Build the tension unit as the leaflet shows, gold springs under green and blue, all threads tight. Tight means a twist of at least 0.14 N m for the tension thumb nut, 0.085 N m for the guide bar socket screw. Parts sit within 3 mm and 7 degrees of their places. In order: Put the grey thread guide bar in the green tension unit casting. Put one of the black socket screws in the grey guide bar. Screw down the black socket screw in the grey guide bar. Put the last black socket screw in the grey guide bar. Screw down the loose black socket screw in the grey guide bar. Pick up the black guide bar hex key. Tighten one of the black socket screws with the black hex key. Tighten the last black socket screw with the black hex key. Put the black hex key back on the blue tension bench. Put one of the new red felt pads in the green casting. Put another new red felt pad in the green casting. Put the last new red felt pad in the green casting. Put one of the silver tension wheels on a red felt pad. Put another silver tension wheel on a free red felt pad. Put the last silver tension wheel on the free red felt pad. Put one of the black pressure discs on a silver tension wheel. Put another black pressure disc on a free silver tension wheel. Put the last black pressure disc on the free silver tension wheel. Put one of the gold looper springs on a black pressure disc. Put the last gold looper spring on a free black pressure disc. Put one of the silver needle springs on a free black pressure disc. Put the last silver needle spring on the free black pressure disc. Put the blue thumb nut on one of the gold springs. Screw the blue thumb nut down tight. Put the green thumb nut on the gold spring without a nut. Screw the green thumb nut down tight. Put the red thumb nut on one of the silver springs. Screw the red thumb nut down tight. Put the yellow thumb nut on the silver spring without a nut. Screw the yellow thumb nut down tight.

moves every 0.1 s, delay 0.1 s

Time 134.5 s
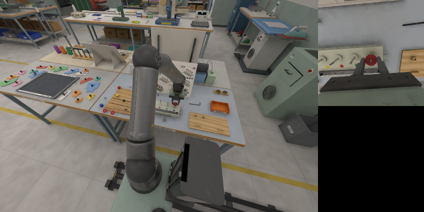C550 R531666394500600500597500476035e487548342

hold
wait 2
R500502500
R500504500
R500506500
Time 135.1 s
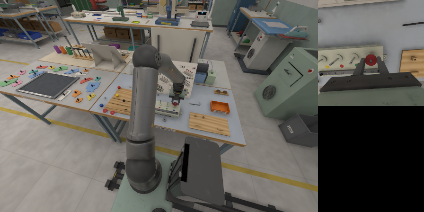C550 R531666394500600500597500477035e488548342

R500506500
R500505500
R500505500
R500506500
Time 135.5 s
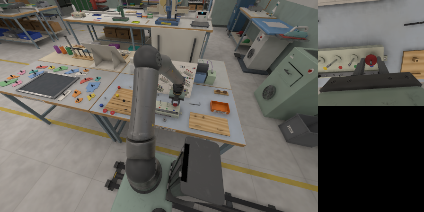C550 R531669394500600500597500477035e488549343

R500506500
R500506500
R500506500
R500506500
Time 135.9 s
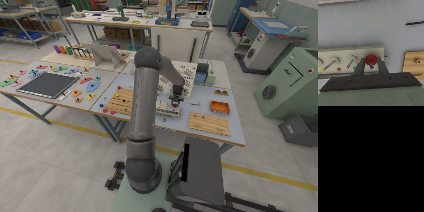C550 R531671394500600500597500477035e488550345

R500505500500500500514
R500503500500500500509
hold
hold
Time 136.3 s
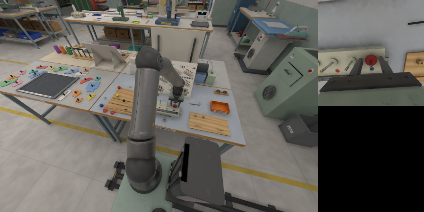C550 R531673394500600500597500477049e489551345

hold
hold
R500489500
R499478499
R495475496
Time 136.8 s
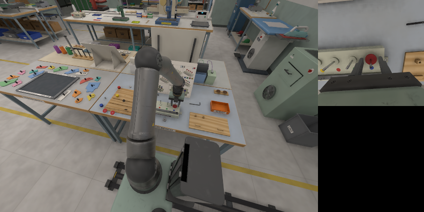C550 R531670394500600500597500477044e489550345

R490480493500500499500
R479485484501501499500
R466490476501501500507
R459496476501501500500
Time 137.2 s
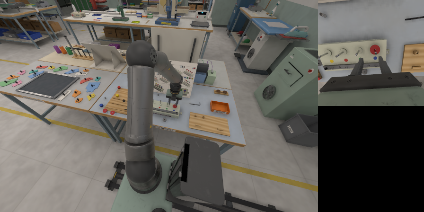C550 R524662389501600501597500476044e484543338

R455500481501501499500
R452501486501502499500
R451502489502502500500
R451503492502501500500
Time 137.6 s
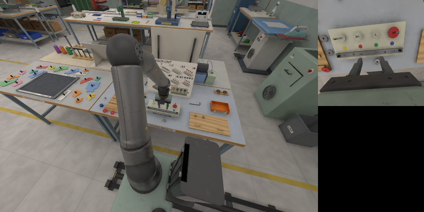C550 R504662382502600504596499473051e474536328

R451504493502501500500
R450504495502502500500
R450504496502502500500
R451504496502502499500
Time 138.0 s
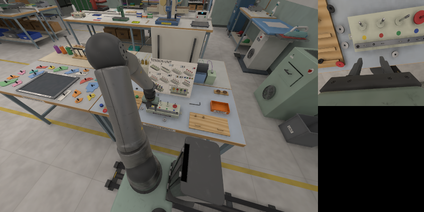C550 R485663379502600506596500471051e464534323

R451505496
R450506496501501500500
R451507496502501500500
R455507496502501500500
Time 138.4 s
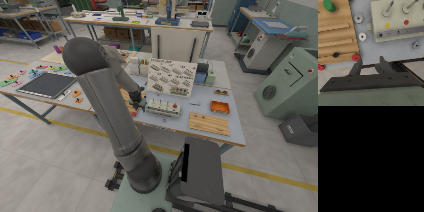C550 R463665378503600509595499469051e452535319

R461509498501501500500
R474511499
R486510500501501500500
R495506500
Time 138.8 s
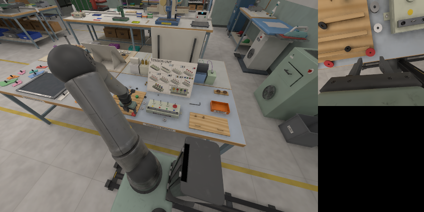C550 R446670377504599511595499468051e442538317

hold
hold
R500500500
R500502501500499500500
R504510504503497499500
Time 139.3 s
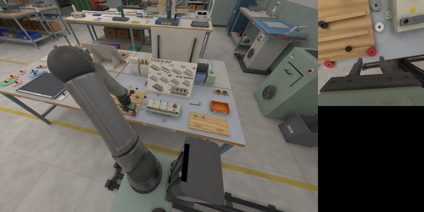C550 R445671377504599511594500467051e441539317

R507519506506496498500
R505522505505497499500
R502518504
R501510502
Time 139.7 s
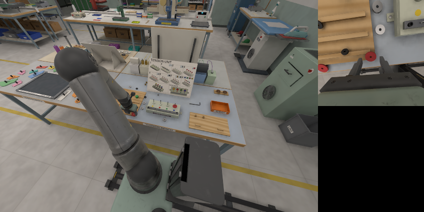C550 R447678379505598517596500472051e441542323

R500503501
hold
R500500500500500500493
hold
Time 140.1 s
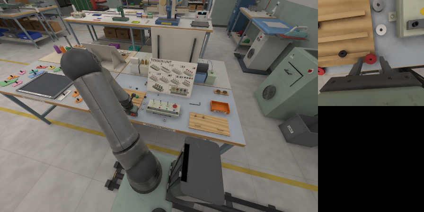C550 R447680379505598518596500472051e441544325

R500500500500500500495
hold
R500500500500500500493
hold
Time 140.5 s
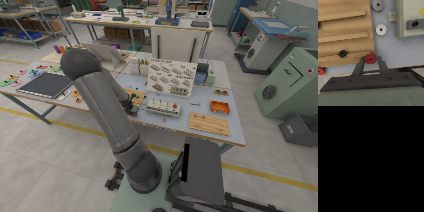C550 R447680379505598518596500472039e441544325

R500500500500500500494
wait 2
R502490500499500500492
R506481502
R519477505498500501500
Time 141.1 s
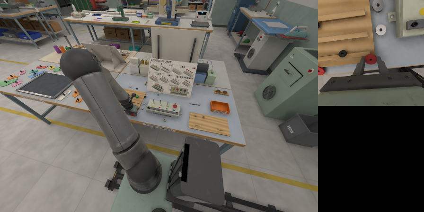C550 R448679379505598517596500472036e442543324

R532477509496500501500
R541480512495500501500
R544484512495500501500
R546486512495500502500
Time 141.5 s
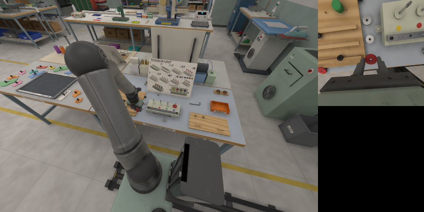C550 R460669383504599512596500472036e451538323

R546488512494500502500
R546489513493500501500
R546490512493500501500
R546490512493500502500
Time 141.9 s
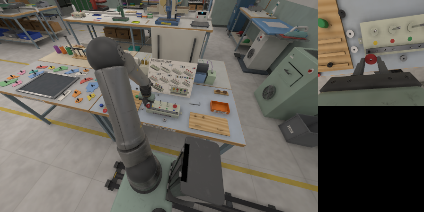C550 R480663388501600503596500472036e462538328

R546491512493500502500
R546492513494500502500
R545493512495500501500
R541497511496500501500
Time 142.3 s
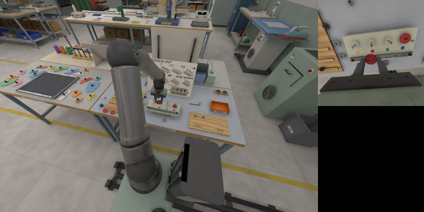C550 R500659393498600493596500472036e472542335

R535501510497500501500e514515517
R523506506497500501500
R511509503498500500500
R503507501
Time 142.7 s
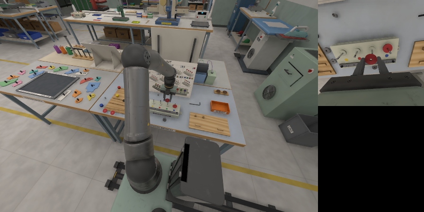C550 R515659397496599488596500472036e478548343

hold
hold
R500500500
hold
R500501500
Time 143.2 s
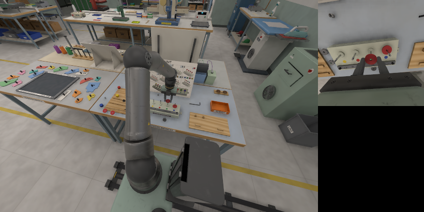C550 R516661397496599487596500472036e479549344

R500502500
R500504500
R500505500
R500506500
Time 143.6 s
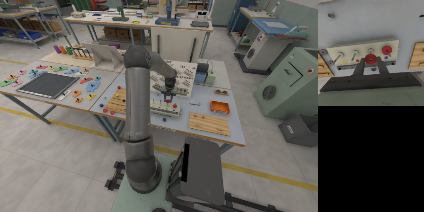C550 R516662397496599487596500472036e479549344

R500506500
R500505500
R500505500
R500506500
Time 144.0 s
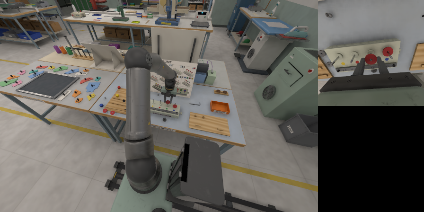C550 R516665397496599487596500472036e479551345

R500506500
R500506499
R500506499
R500506500
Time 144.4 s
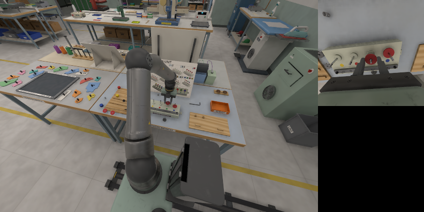C550 R516668397496599487596500472036e479552346

R500505500
R500505500
R500505500
R500506500
